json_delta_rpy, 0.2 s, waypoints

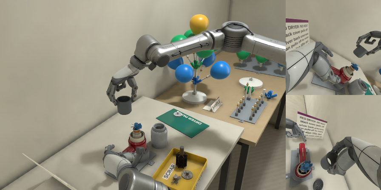R 760 45 251, 1 0 -100, 68 73 1, 50, tips 13 17 134, 26 84 136, 7 84 135, -11 46 60. L 646 187 151, 32 -88 -34, -94 -34 0, 55, tips 11 -2 134, 16 -100 135, 6 -47 80, -11 -44 71. Base. Camera 158 702 735, 54 -70 -46, -80 -59 -4

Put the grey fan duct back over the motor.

{"right": {"position": {"x": -46.9, "y": 9.5, "z": 1.1}, "rotation": {"roll": 0.0, "pitch": 0.8, "yaw": 7.0}, "grip": 0.34, "thumb": {"thumb_x": 1.0, "thumb_y": 21.8, "thumb_z": -4.0}, "index": {"index_x": -1.3, "index_y": -10.1, "index_z": -1.3}, "middle": {"middle_x": -0.5, "middle_y": -10.8, "middle_z": -2.3}, "ring": {"ring_x": 0.0, "ring_y": -0.8, "ring_z": 0.6}}, "left": {"position": {"x": 0.3, "y": 0.4, "z": 0.4}, "thumb": {"thumb_x": 0.0, "thumb_y": 0.4, "thumb_z": 0.0}, "index": {"index_x": 0.0, "index_y": -0.3, "index_z": 0.1}, "middle": {"middle_x": -0.2, "middle_y": -0.1, "middle_z": -0.8}, "ring": {"ring_x": 0.0, "ring_y": -0.1, "ring_z": -0.8}}, "base": {"forward": 0.0, "left": 0.1, "turn_left": 0.0}}
